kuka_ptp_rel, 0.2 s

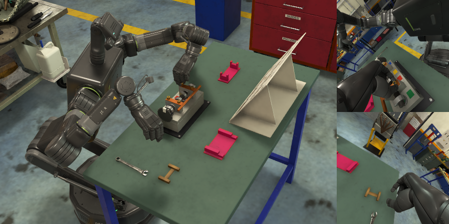R joints 154 73 -100 118 86 -106 68, 424 -368 1052, 0 0 -100, 87 -49 0, 10, tips 15 29 125, 15 65 126, 6 44 74, -10 40 66, -21 39 59. L joints 107 27 -66 91 125 -93 -48, 435 36 990, 0 0 -100, 52 86 0, 1, tips 15 -35 124, 16 -58 125, 7 -45 63, -10 -43 56, -22 -42 51. Torso joints 151. Camera 797 -1372 2119, -22 71 -67, 97 23 -7

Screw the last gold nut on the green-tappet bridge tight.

L: PTP_REL {A1 0.29, A2 1.73, A3 -0.19, A4 2.48, A5 -1.50, A6 3.11, A7 5.52}
L: GRIP(0.0)
L: SET_thumb({thumb_x -1.2, thumb_y 8.4, thumb_z 2.9})
L: SET_index({index_x 0.2, index_y -9.7, index_z 2.7})
